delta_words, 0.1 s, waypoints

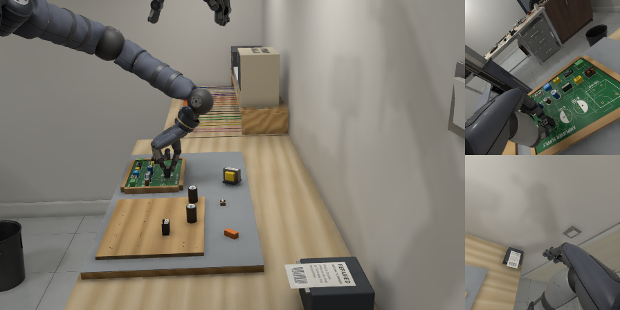R -71 57 814, 0 100 0, 96 0 -27, 96, tips 15 -12 123, 21 106 124, 4 106 125, -13 107 122, -28 104 102. L -197 517 1345, 1 100 1, 100 -1 6, 0, tips 15 -35 124, 16 -56 126, 6 -45 67, -10 -42 59, -22 -40 54. Camera 585, -1 34 94, 100 2 0

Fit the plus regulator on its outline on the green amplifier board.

R right 0 tipaway 0 L left 2 down 5 ccw 3 tipright 1 open 1t500494498i501506498m500500500r501501500l501500500
